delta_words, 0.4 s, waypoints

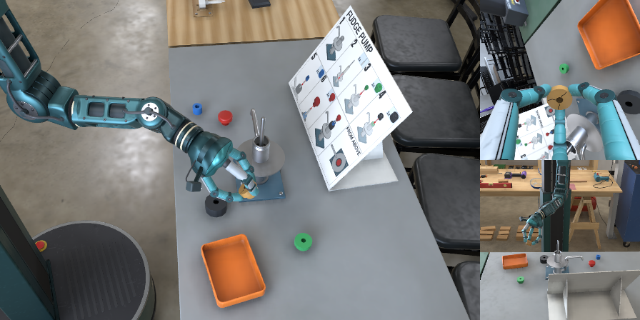R 31 832 616, 67 72 -20, -47 61 64, 33, tips 0 -25 151, 21 12 151, -22 13 152. Base. Camera 1817, 2 77 64, 100 -2 0

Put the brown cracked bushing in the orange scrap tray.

R left 13 down 44 near 64 tipaway 8 cw 7 tipleft 24 close 15t500530483i465479474m536478473 B500500500
